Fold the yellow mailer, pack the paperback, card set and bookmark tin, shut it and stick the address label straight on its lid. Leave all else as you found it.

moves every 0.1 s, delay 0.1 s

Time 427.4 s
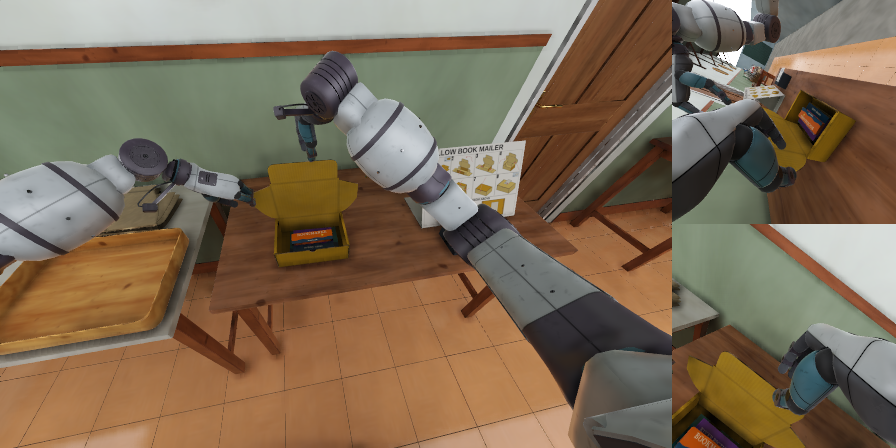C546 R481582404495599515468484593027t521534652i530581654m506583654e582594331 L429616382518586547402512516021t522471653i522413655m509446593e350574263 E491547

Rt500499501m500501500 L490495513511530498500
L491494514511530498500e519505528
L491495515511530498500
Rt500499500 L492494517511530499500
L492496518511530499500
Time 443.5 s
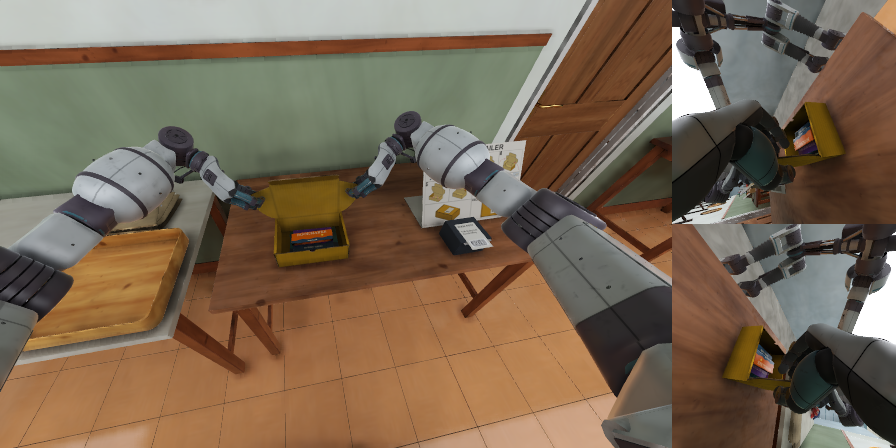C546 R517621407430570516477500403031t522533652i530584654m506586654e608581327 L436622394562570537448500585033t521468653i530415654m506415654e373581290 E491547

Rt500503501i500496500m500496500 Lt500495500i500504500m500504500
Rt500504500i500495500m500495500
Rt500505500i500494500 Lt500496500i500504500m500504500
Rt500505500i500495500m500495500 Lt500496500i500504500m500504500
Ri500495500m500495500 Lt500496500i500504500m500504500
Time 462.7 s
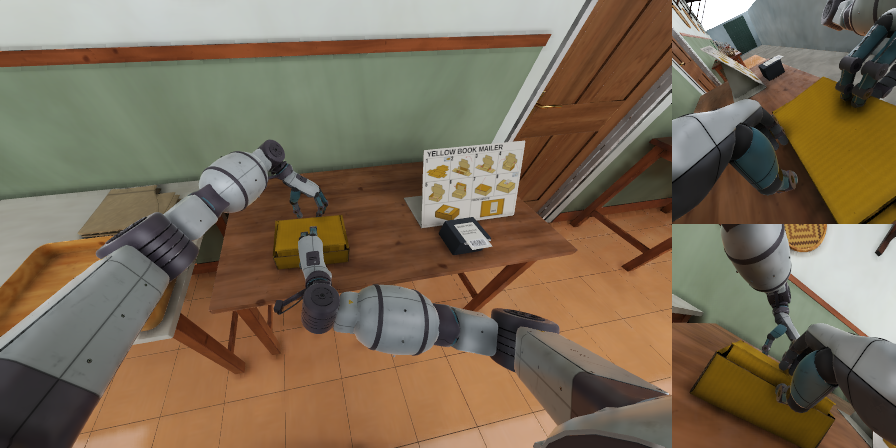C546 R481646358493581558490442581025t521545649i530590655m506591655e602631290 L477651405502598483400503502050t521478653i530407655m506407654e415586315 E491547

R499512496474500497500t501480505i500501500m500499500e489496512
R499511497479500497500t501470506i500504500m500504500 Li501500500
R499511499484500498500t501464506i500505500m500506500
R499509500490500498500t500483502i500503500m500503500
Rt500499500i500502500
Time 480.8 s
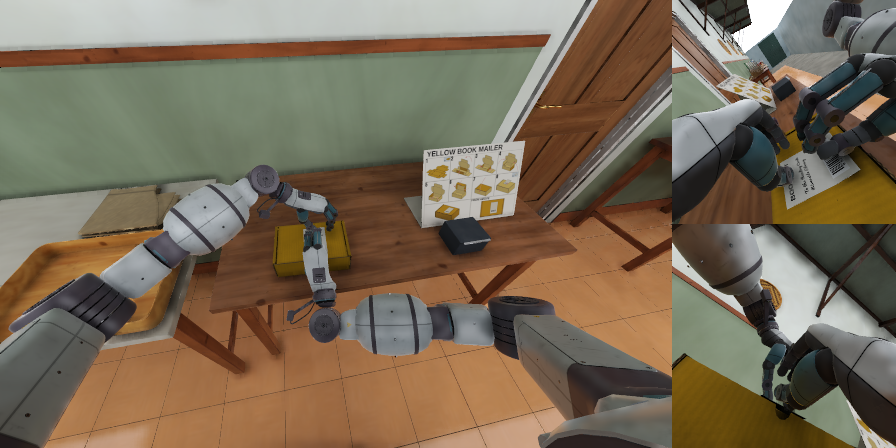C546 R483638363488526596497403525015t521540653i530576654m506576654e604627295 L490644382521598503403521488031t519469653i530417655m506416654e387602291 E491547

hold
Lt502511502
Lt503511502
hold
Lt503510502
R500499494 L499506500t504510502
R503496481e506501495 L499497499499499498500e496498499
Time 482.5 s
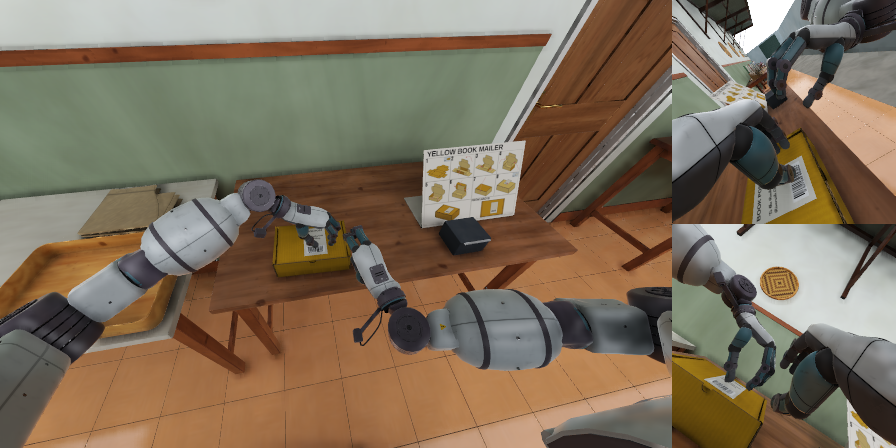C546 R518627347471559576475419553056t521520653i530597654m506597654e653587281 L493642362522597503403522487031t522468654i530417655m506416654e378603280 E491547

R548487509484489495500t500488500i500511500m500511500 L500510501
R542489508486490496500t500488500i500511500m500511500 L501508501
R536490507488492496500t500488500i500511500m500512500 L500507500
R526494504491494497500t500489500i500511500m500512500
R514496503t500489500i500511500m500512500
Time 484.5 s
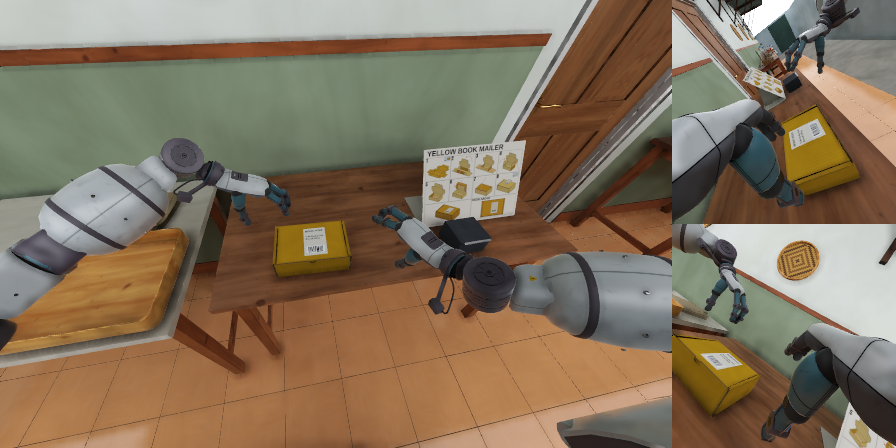C546 R539622349466577555459436565119t522487651i530630654m505630655e670557264 L447620373515599504404515475106t521506653i530379655m506379655e359584271 E491547

L488497503t500508499i500492499m500490500
Li500495499m500494500
hold
hold
hold
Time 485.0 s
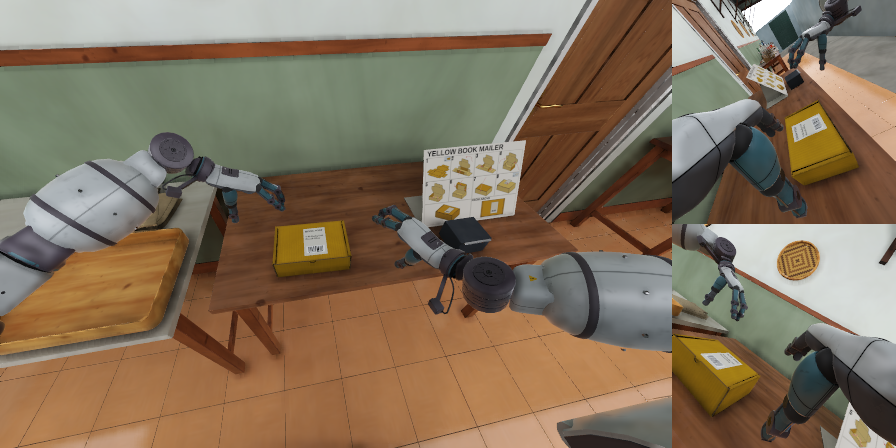C546 R539622349466577555459436565119t522487651i530630654m505630655e670557264 L444619374514599504404514474119t522513652i530370654m506370655e359583271 E491547

hold
R500500499
L501501500
R500500499
hold
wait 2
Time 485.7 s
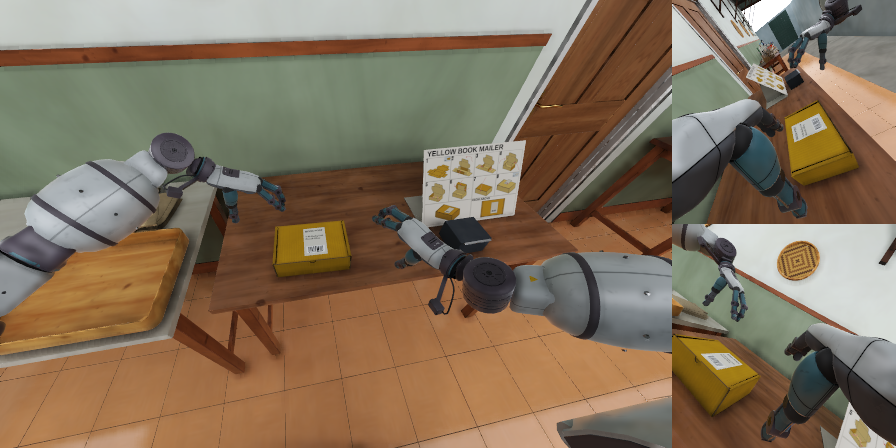C546 R539622349466577555459436565119t522487651i530630654m505630655e670557264 L444619374514599504404514474119t522513652i530370654m506370655e359584271 E491547

hold
hold
hold
hold
hold
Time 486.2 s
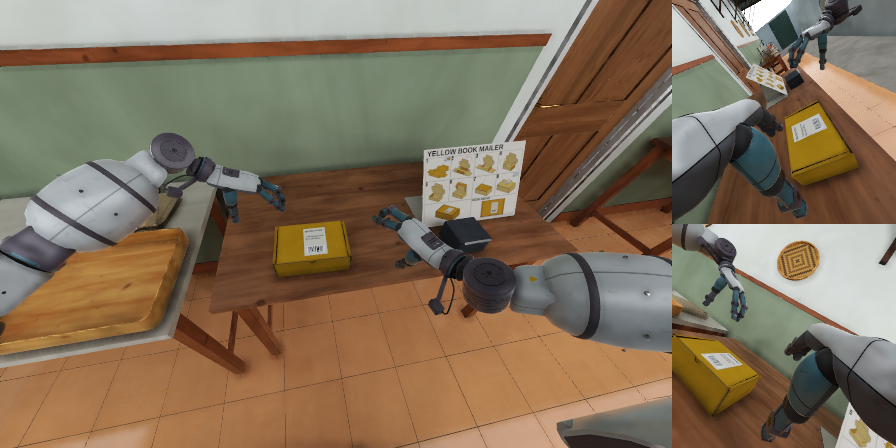C546 R539622349466577555459436565119t522487651i530630654m505630654e670557264 L444619374514599504404514474119t522513652i530370654m506370655e359584271 E491547

hold
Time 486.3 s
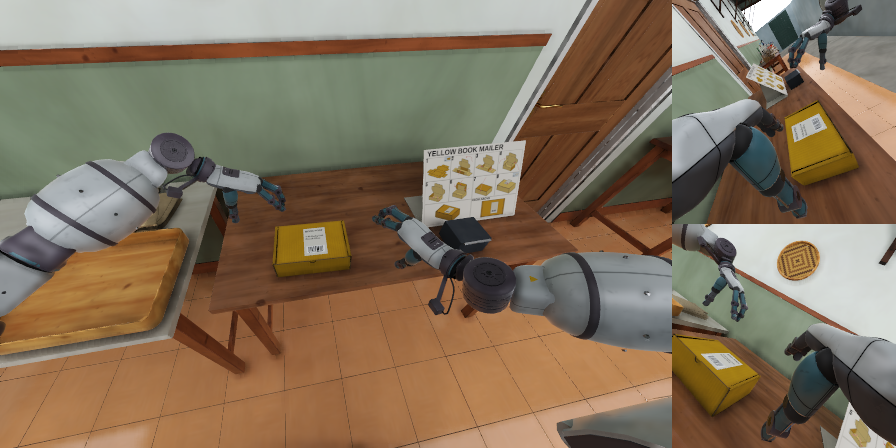C546 R539622349466577555459436565119t522487651i530630654m505630654e670557264 L444619374514599504404514474119t522513652i530370654m506370655e359584271 E491547

hold
hold
hold
hold
hold
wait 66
done
